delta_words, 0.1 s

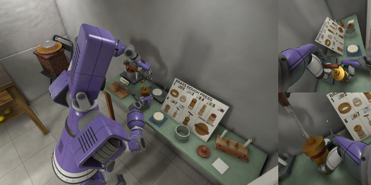R 33 955 899, -13 53 83, 99 0 16, 54, tips 15 12 124, 24 81 125, 7 81 125, -10 43 56. L 29 747 908, 0 100 1, -99 0 14, 43, tips 15 -13 125, 24 -70 126, 6 -71 126, -10 -41 66. Base. Camera 1854, -1 71 70, 100 1 0

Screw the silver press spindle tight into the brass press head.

R right 0 tipaway 0 close 15t503539489i498481497m499481496r500499501 L right 1 up 1 near 1 ccw 19 close 11t501490500i500502500m500502500r500500499 B500500500
